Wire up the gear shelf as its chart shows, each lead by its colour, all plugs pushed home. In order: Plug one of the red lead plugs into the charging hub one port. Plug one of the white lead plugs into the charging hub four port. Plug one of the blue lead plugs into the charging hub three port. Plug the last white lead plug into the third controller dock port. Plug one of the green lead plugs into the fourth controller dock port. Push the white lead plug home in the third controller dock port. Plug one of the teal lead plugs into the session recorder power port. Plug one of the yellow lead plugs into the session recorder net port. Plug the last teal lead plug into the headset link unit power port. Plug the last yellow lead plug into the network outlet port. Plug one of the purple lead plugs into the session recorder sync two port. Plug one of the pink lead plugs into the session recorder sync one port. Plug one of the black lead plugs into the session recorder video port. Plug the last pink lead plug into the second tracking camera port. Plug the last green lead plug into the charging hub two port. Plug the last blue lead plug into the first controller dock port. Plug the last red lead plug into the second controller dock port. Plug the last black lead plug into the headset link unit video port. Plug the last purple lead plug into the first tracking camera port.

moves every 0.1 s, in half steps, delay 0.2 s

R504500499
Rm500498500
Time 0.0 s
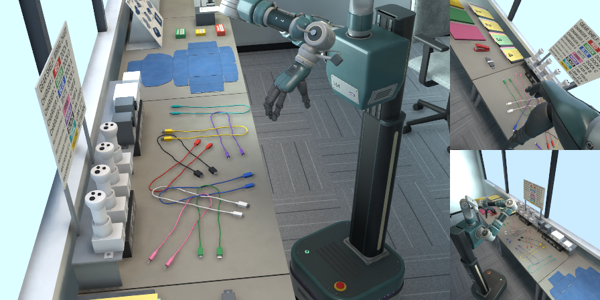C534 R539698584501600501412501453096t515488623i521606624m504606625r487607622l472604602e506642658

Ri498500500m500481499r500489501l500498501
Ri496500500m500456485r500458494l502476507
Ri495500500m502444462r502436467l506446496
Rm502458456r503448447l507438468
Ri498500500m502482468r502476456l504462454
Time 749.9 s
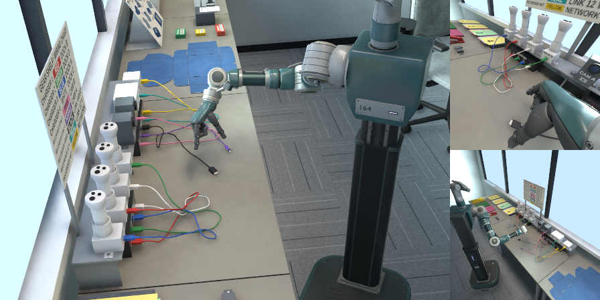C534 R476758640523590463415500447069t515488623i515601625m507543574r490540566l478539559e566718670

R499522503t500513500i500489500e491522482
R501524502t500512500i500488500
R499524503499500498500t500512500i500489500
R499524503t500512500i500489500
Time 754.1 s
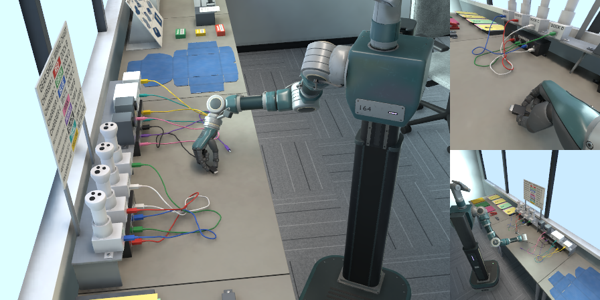C534 R475785641524589462415501447008t515530625i515562625m506543574r490540566l479539560e562730661

R501474497i501493498m500500497r500500497l501501497
Rm500500497
R501498497m500500497r500500497
R501498497m500500497r500500497l500500498
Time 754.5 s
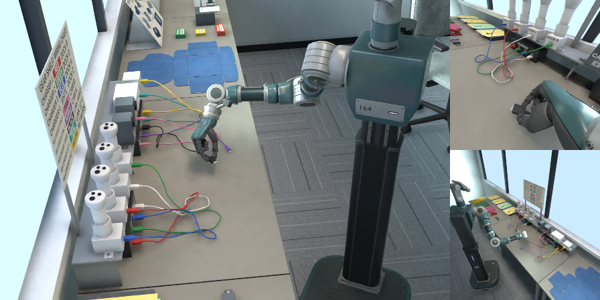C534 R475775641524589462415501447007t515531624i515563625m506544571r490540562l479539556e564727664

hold
R500494500m500500497r500501498l500500498
R495474511500508500500
R488452522500520500500m500500497r499501498l500501499
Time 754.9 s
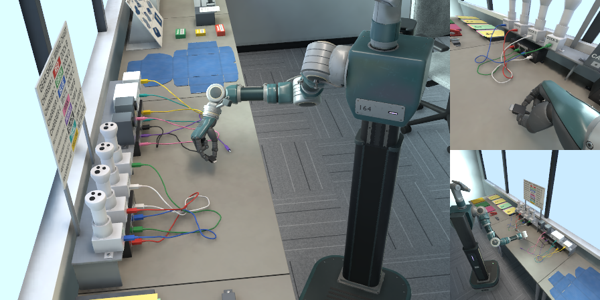C534 R475774641524589462415501447007t515531624i515562625m506544567r490540559l479540553e564727664

R481450539498534501500
R475460553498544501500
R471470560499548498500m500501499r500502499l500501499
R472476562499550498500
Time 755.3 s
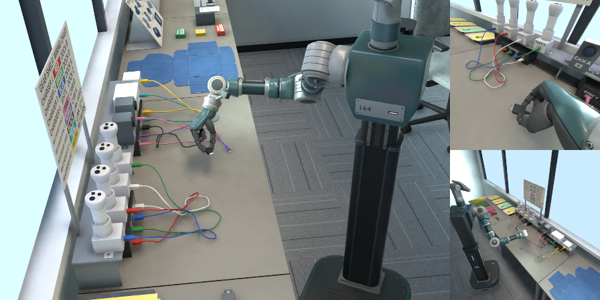C534 R472766646518589458408500460007t515531624i515562625m506544564r490541557l479541552e565725665

R471480560498550501500
R471480560498550501500t501508498i501492498
R470482559500550500500
R468484560500550500500i501493498
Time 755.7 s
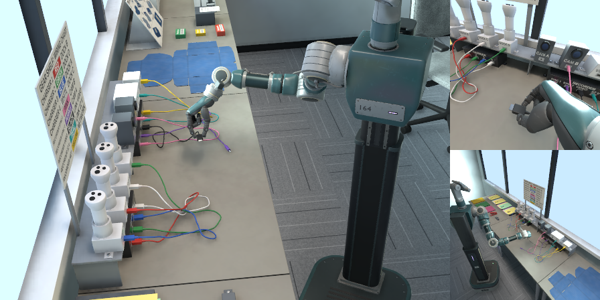C534 R465761659502588453400500495008t515531624i515562625m506545563r490543556l478542551e568724666

R467486558498550501500i501492498
R467486558498552501500t501510497i502490497
R466488557501552502500t501512496i502488496
R466490557501550502500t501514496i502486496
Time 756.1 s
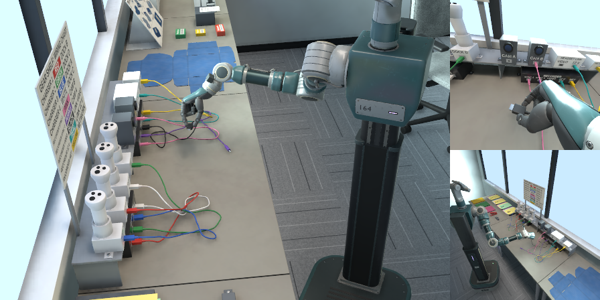C534 R458758673485588454405501532008t516531624i515563625m506545563r490543556l478542551e568723667

R465492555498550501500t501516495i502485495
R463492553498552501500t502517494i503483494
R461494553500552500500t501517494
R460496551501552502500
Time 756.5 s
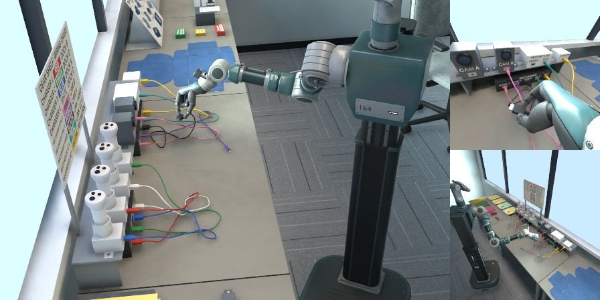C534 R449756686468587462424500564007t516532624i515562625m506545563r490543556l478542551e563724666

R460498551501552502500
R457500551500550500500
R453500548500550500500
R449502546501550502500
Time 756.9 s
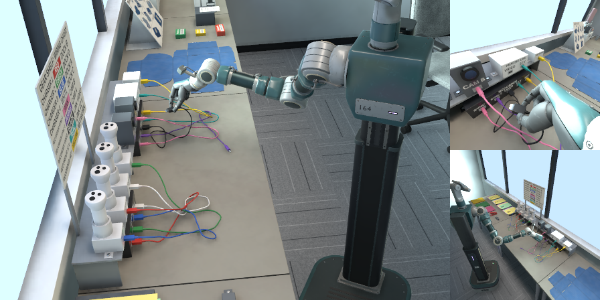C534 R440755699456586477453500588007t516532624i516562625m506545563r490543556l478542551e552727662

R446502538501544502500
R447502528500536500500
R453502517500524500500
R462502508502514499500
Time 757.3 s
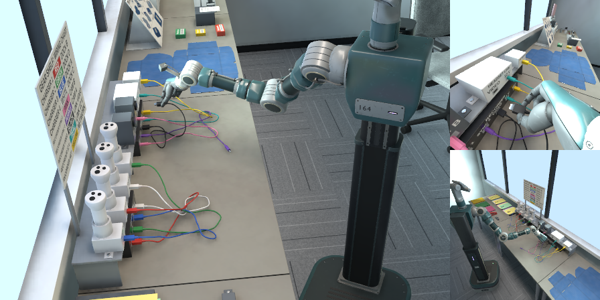C534 R428755710449586493486500599007t516532624i516562625m506545563r490543556l478542551e534726657

R475502502502508499500t501514496i502485495
R486500497t501508498i501491497
Rt500506499i500493498
Rt500507498i501493498
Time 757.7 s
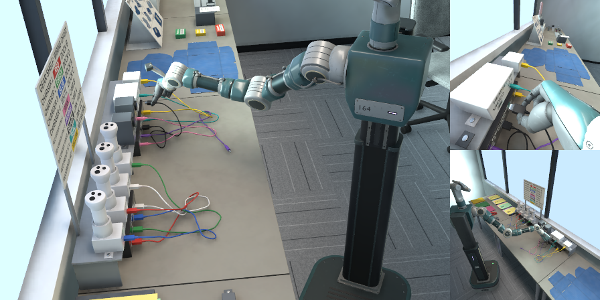C534 R420756713449586500499500600007t516532624i516562625m506545563r490543556l478542551e522721655

R501498497
hold
hold
R489496495499496498500
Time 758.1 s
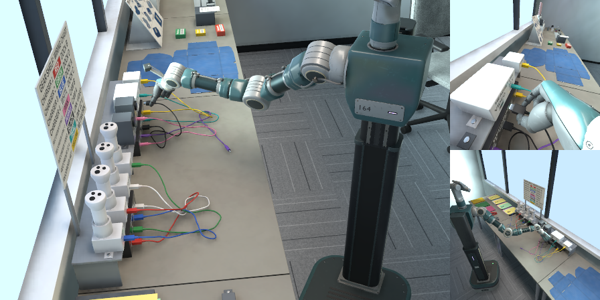C534 R419756713449586500499500600008t516531624i515562625m506545563r490543556l478542551e522721654

R477494494501492497500
R478492493501492497500
R488494493
R498496497
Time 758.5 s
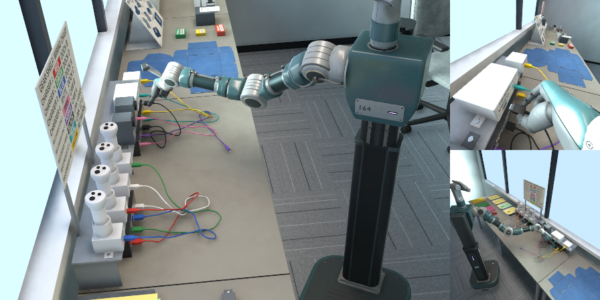C534 R416756713450587498497500600008t516531624i515562625m506545563r490543556l478542551e519718654

R499498498
R501498497
hold
hold
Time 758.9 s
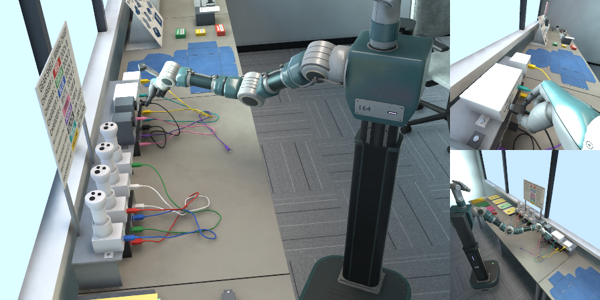C534 R414755712451587497495500600008t516531624i515562625m506545563r490543556l478542551e517717654

hold
hold
hold
R503496498
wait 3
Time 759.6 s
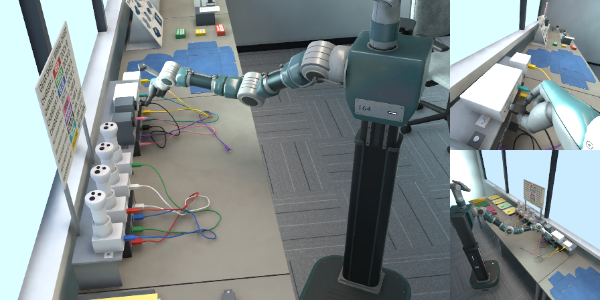C534 R415755712451587497495500600008t516531624i515562625m506545563r490543556l478542551e517717654

hold
R499496496501502502500
R496496493
R491496494
hold
R497498495t502509498i502491498
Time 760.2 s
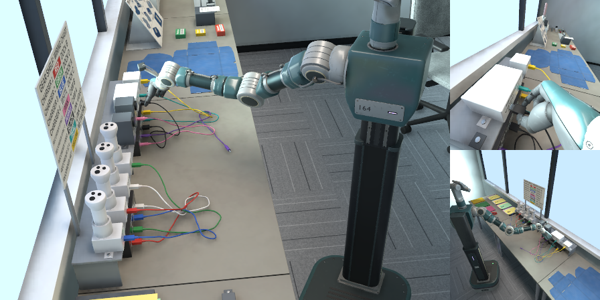C534 R414755712450587498496500600008t516531624i515563625m506545563r490543556l478542551e517717654

Rt503511497i502489497
Rt503513496i502487496
Rt504514496i502485495
Rt504516495i502483494
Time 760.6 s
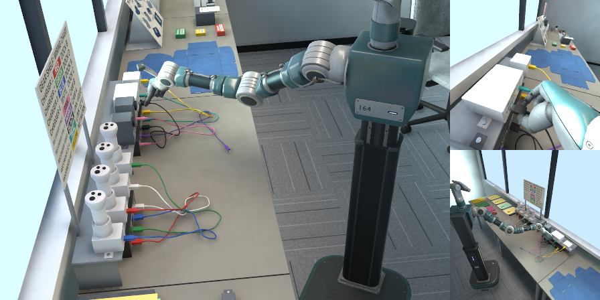C534 R413755712450587498496500600007t514532624i516563626m506545563r490543556l478542551e516716654

R498498497t504520493i503479492
R495498496500504500500t505525490i505475489
R491496497500510500500t505526490i505474489
R491494494t506526490
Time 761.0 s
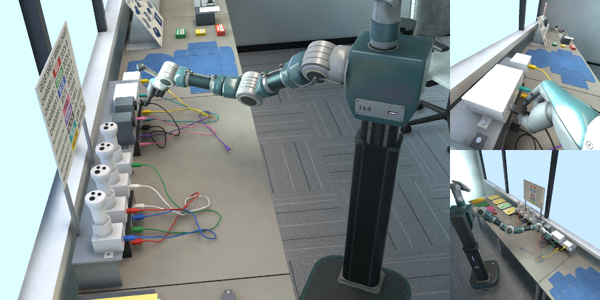C534 R413755712450587498496500600006t514532624i515562625m506545563r490543556l478542551e516716654

R493494490501504502500i505474489
R493496490501504502500
R492496488
hold
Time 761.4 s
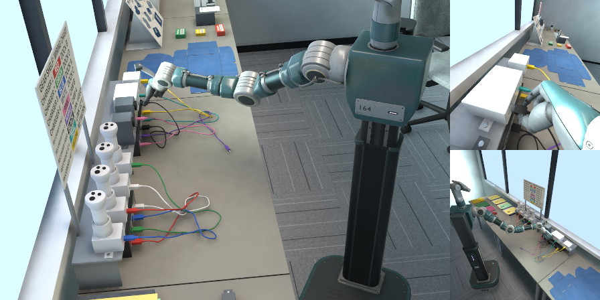C534 R413755712450587501502500600006t514532624i515562625m506545563r490543556l478542551e514715653

R494496494500500500500
hold
hold
R497498495
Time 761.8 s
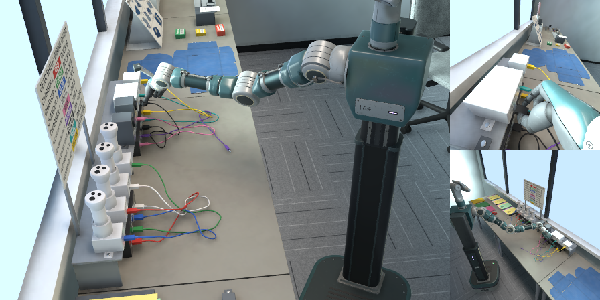C534 R412755711451587502503500600006t515532624i515562625m506545563r490543556l478542551e513715652

hold
Rt505528488i505473488
R491496497500500500500t505529488i506472488
R483496497499500496500
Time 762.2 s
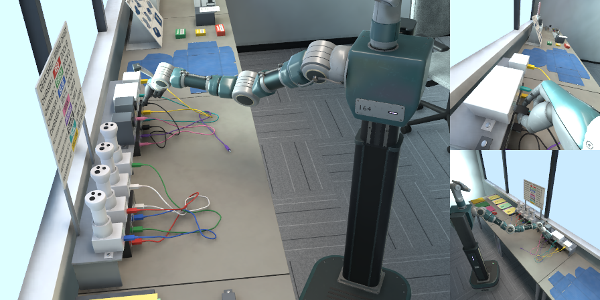C534 R412755711451587502503500600006t516532624i515562625m506545563r490543556l478542551e512715652

R482496495501502494500
R484494494501504497500
R484496494501504497500
R484496494501504497500
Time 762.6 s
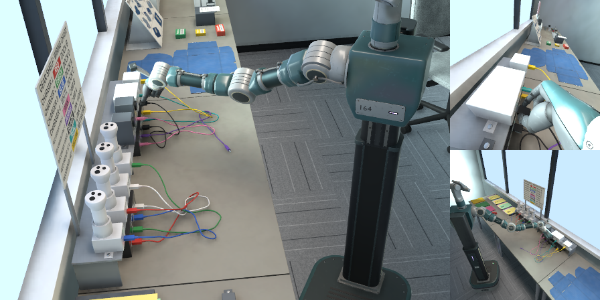C534 R410754712454589503505500600006t514533624i515562625m506545563r490543556l478542551e509711651

R484498494500504500500
R484498494t511528488i506471487
R486498493499502503500
hold
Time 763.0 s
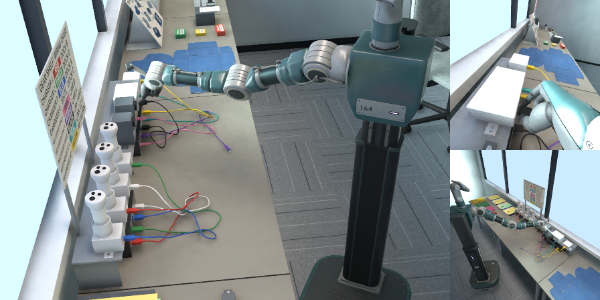C534 R409754712456590504508500600005t511533623i515562625m506545563r490543556l478542551e505707650

hold
R491498494501494502500
R491498494500492500500
R494498494500490500500
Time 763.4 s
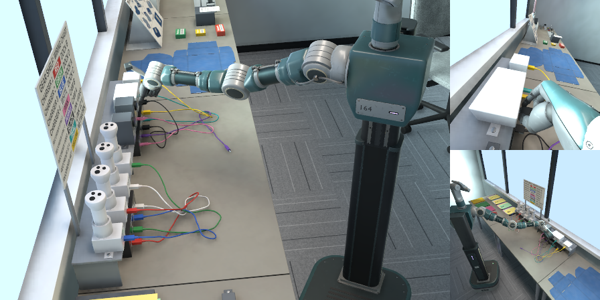C534 R408754712456589504509500600005t512533623i515563625m506545563r490543556l478542551e504706649

R498498497499488503500
R503500498499490503500
R503498498500492500500
hold
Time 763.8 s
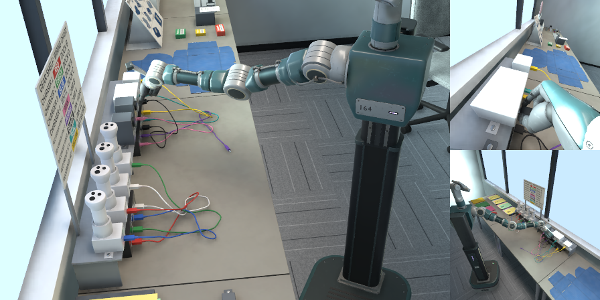C534 R408754712456590501502500600006t514533623i515562625m506545563r490543556l478542551e505707650

hold
R499498496499498503500t509529487
hold
hold
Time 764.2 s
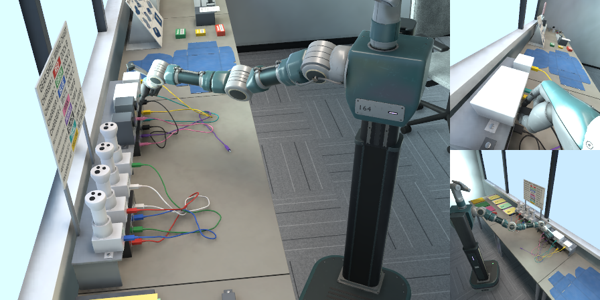C534 R409754712456590500499500600006t515533624i515562625m506545563r490543556l478542551e507709651

hold
R498496494t508523491i504477491
R498498494500498500500t508519493i503482493
R498498494t507516495i502485495
R498498494500500500500t507514496i502487496
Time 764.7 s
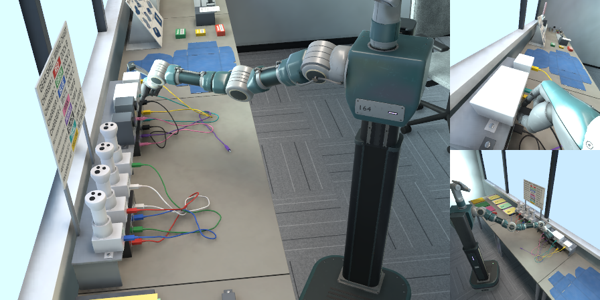C534 R409754712456590500499500600006t516532624i515562625m506545563r490543556l478542551e507709651

Rt505512497i501489497
Rt502511497i501490497
Rt501510497
Rt501509497i501491497
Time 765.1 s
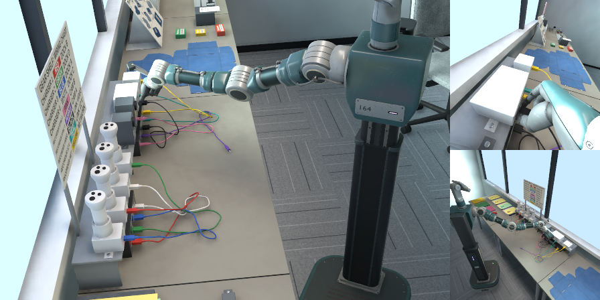C534 R409754712456590500498500600007t518532624i515563625m506545563r490543556l478542551e507709651

R499498496i501491498
Rt502508498
R499496496500498500500t501508498i501492498
hold
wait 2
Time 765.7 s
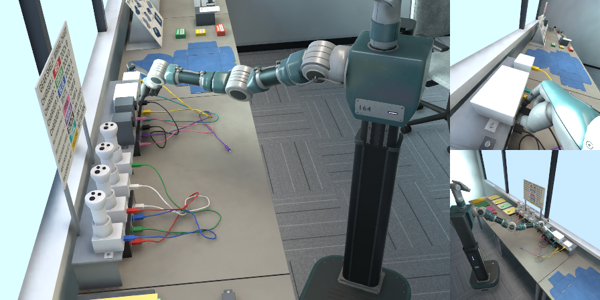C534 R409754712456590499498500600007t518532624i515563626m506545563r490543556l478542551e507709651

R502498496
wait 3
Rt500505499i500495499
R499498496t500501500i500499500
Rt500499500i500501500
Rt501499500i500501500
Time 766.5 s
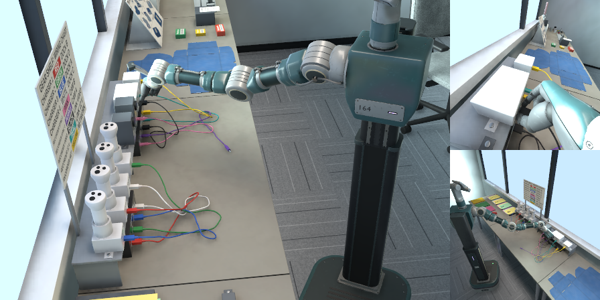C534 R409754712456590499498500600008t517531624i515563626m506545563r490543556l478542551e507709651

R501498497500496500500t501498500i500502500
R504498499t501497500i500503500
R526502502501496504500t501494500i500505500m500500502r500499502l500499502
R547504502500498507500t499493500m500500504r500499504l500499503
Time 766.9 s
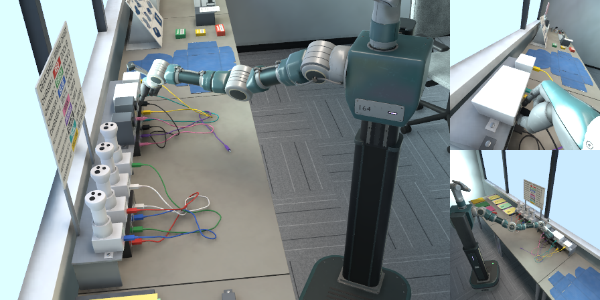C534 R408754712457590498496500600010t517530624i515565626m506545563r490543556l478542551e507709651

R553508503499498510500t498497500i500502500m500500507l501498506
R537506502499496510500m500500506r500499506l500499504
R521506498m500501504l500500503
Rm500500502r500499504l500500502
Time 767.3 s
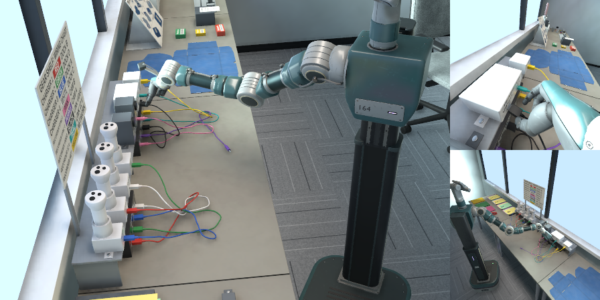C534 R416755713452587497494500600018t516524624i515570626m506544568r490542560l478540555e517717654

Rm500500502r500499503
Rr500500502
R506492498t500502500i500498499m500499503l501499502
R519466499t500503500i501494499l501499501
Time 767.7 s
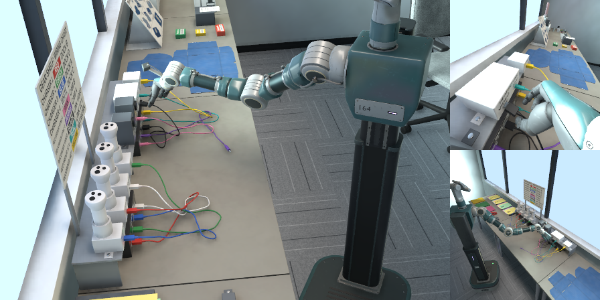C534 R417756713451587497493500600018t516524624i515570626m507544571r490540565l478540558e520720654

R535446498t500501500i500498500l501500501
R552460499t500502500i500497500
R561488498t499500500i499501500
R560504501
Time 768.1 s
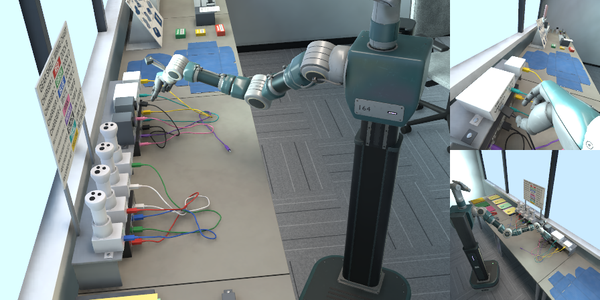C534 R422748713450587497493500600013t516526624i516566625m507543574r490541566l479539559e524721656

R552506502
R545504503i500501500
R540502502e532508508
R524502501
